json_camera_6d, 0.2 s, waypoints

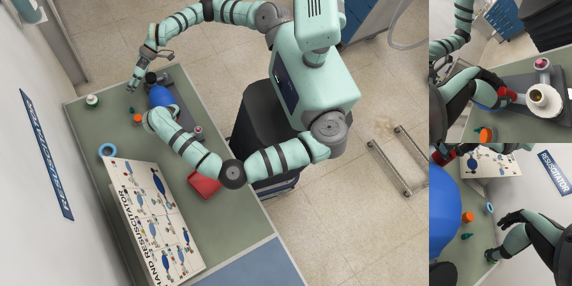R -298 -222 1172, -48 47 74, -28 72 -63, 57, tips 12 5 104, 20 74 105, 5 74 105. L -152 -85 1168, -9 37 92, -32 87 -38, 17, tips 15 -25 104, 20 -55 105, 4 -54 105. Base. Camera 1156, 8 -38 -92
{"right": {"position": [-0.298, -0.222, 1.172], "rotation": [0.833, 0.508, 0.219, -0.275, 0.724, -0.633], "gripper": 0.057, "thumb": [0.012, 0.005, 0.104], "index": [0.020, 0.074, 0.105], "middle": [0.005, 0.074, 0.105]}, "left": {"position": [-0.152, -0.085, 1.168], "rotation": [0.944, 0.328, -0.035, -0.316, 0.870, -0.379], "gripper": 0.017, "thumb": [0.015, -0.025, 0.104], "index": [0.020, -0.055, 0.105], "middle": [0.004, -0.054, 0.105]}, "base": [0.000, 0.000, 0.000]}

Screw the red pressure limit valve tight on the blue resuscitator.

{"right": {"position": [-0.298, -0.222, 1.172], "rotation": [0.833, 0.508, 0.220, -0.275, 0.724, -0.633], "gripper": 0.057, "thumb": [0.012, 0.004, 0.104], "index": [0.020, 0.074, 0.105], "middle": [0.005, 0.074, 0.105]}, "left": {"position": [-0.151, -0.085, 1.168], "rotation": [0.945, 0.326, -0.038, -0.315, 0.870, -0.380], "gripper": 0.000, "thumb": [0.013, -0.045, 0.097], "index": [0.019, -0.045, 0.102], "middle": [0.004, -0.045, 0.101]}, "base": [0.000, 0.000, 0.000]}
